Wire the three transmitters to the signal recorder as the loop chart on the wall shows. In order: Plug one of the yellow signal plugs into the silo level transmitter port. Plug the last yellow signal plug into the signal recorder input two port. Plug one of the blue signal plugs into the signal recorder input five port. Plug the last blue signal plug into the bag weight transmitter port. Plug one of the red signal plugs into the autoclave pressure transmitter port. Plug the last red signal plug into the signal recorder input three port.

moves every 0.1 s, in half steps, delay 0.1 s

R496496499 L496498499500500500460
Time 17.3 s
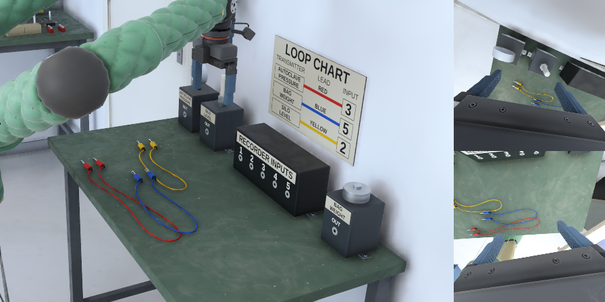C524 R497633629500600500562500421110e437589518 L499637763500600500562500421110e377599797

L486510494501492498460
L472530483503480495460
R496496501 L460542477505472494460
L454548472507466494460
L452552471507464494479
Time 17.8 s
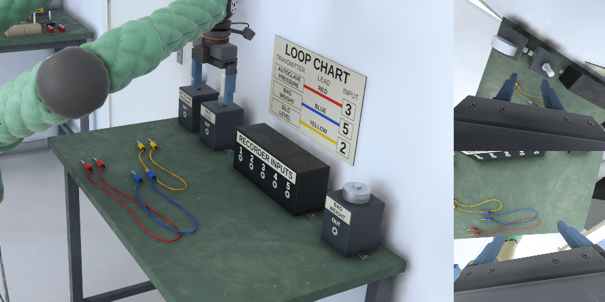C524 R497633629500600500562500421110e437589518 L493645759503600503574500433039e373599801

L453552470507466494500
L453552470507466496500e493496504
L454550472507466496500
L450552471507464496500
L450552471508466498500
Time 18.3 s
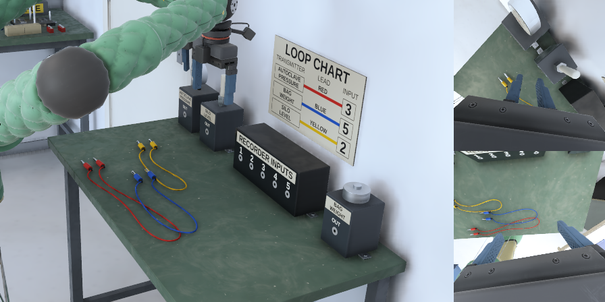C524 R497633629500600500562500421110e437589518 L481660750506599512592500461028e367597805

L452552471508466498500
L454550472508466498500
L450552471510464499500e516494483
L449552469510464499500e519492480
L452550471508466500500e523500480
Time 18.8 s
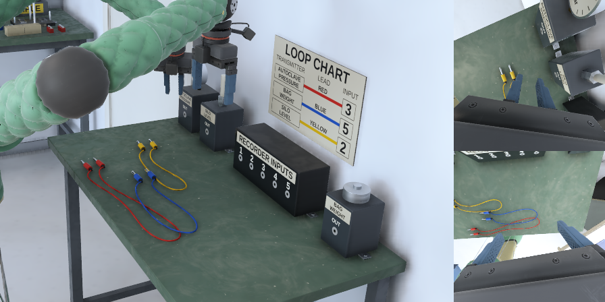C524 R497633629500600500562500421110e437589518 L468676742502597522600500493028e366595804

L450554473509466502500e526506482
L455556474509466502500e531510478
L460560477509466502500e535514477
L468562483507466502500e539520478
L475568487507466502500
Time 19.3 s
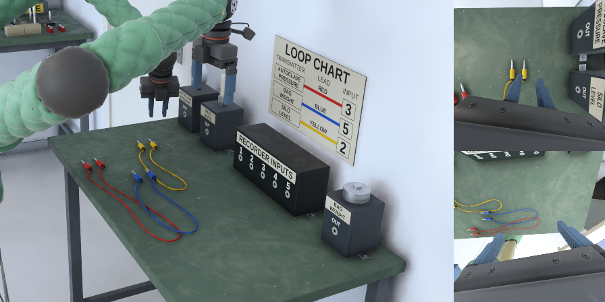C524 R497633629500600500562500421110e437589518 L456692735492595530597500526028e371594799

L488560493507474502500
L496544499504486501500
L499526502500494500500
L499512502
L499504502500500500500
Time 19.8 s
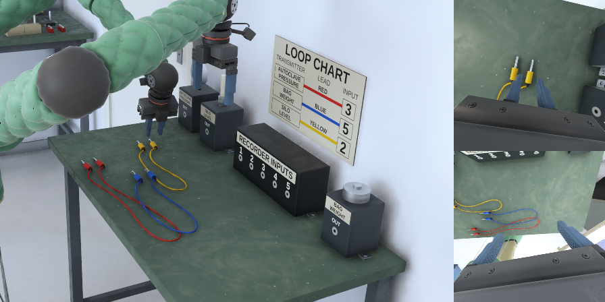C524 R497633629500600500562500421110e437589518 L455705734486594531591500542028e378599796

hold
hold
hold
hold
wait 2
L496494499
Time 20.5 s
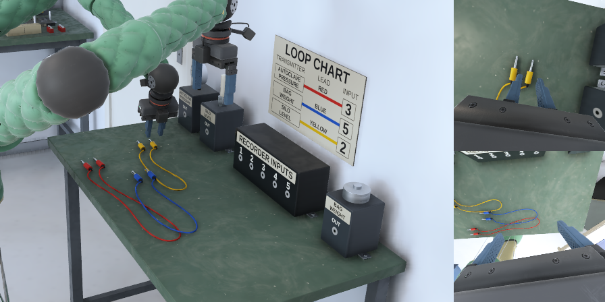C524 R497633629500600500562500421110e437589518 L455706734486594531591500542028e379600796

hold
hold
hold
L497514503
L499532502
L499538502
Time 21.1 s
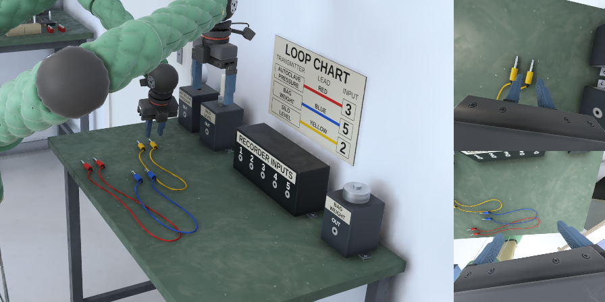C524 R497633629500600500562500421110e437589518 L454708735486594531591500542028e379602796

L498534501
L498522501e515518493
L498512499e512510492
R496496499 L496502499
L496498501
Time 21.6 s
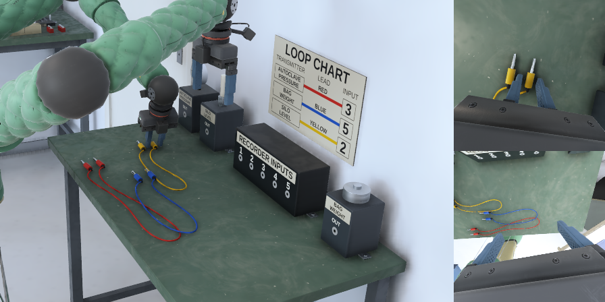C524 R497633629500600500562500421110e437589518 L455715734486594531591500542028e381605796

hold
hold
L498496501500500500471
hold
hold
hold
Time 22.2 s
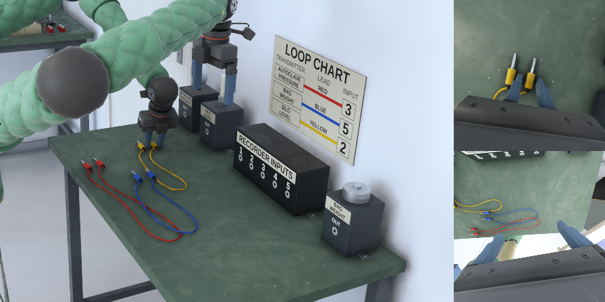C524 R497633629500600500562500421110e437589518 L455715735486594531591500542020e381605796

hold
hold
L498494501
L499478498500504500500
L501460498500510500500
L503460497500522500500
